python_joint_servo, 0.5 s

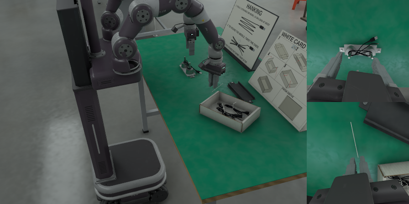R joints 4 33 34 81 -1 34 -36, 473 -219 41, -3 -1 -100, 55 -84 -1, 13. L joints -20 23 29 87 0 40 11, 450 46 122, 1 0 -100, -17 -99 0, 80. Torso joints 690. Base. Camera -84 -1405 838, 17 81 -56, 97 -25 -7
right.servo_j([0.068, 0.575, 0.591, 1.417, -0.017, 0.587, -0.633])
right.gripper.move(0.013)
left.servo_j([-0.355, 0.407, 0.502, 1.524, -0.008, 0.701, 0.191])
left.gripper.move(0.080)
torso.move(0.690)
base.move(0.000, 0.000, 0.000)

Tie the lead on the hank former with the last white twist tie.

right.servo_j([0.070, 0.628, 0.612, 1.395, -0.021, 0.532, -0.631])
left.servo_j([-0.356, 0.407, 0.502, 1.525, -0.008, 0.701, 0.191])
